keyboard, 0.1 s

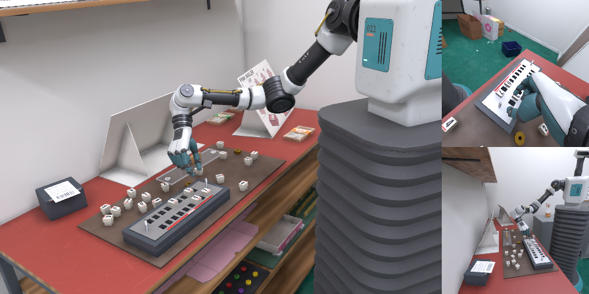R -119 523 1035, 32 94 -14, -38 -1 -92, 17, tips 15 24 124, 15 70 125, 6 43 73, -10 40 64, -22 39 59. Base. Camera 637, -3 40 92, 100 7 0

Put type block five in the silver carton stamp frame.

> d16 f3 w21 q9 j4 middle 0 0 1 ring 0 0 1
